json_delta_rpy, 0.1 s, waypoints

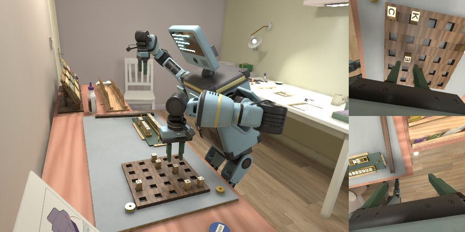R 365 -350 1258, 0 0 -100, 0 -100 0, 110. L 449 398 1067, 0 0 -100, 100 -7 0, 33. Base. Camera 761 1087 1509, -38 -86 -35, -92 39 4

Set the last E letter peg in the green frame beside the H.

{"right": {"position": {"x": 0.6, "y": -0.3, "z": -0.3}}, "left": {"position": {"x": -0.2, "y": 12.2, "z": -5.5}, "rotation": {"roll": 0.0, "pitch": 0.0, "yaw": 4.0}}, "base": {"forward": 0.2, "left": -0.3, "turn_left": 0.0}}
